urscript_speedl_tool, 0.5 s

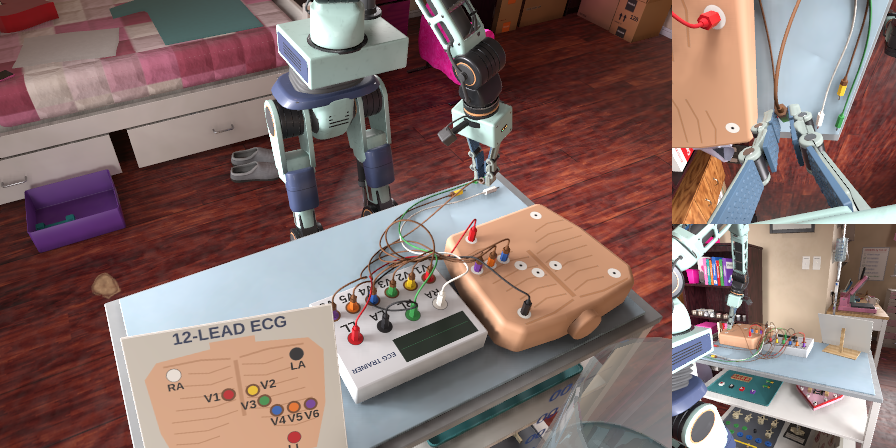R 311 691 874, 25 96 14, -69 8 72, 13. Base. Camera 860, 0 69 72, 100 0 0

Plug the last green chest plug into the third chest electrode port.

speedl(in_tool([0.027, -0.088, -0.059, -0.11, 0.63, -0.35]), a=5)
rq_move(255)
set_base([0.000, 0.000, 0.000])
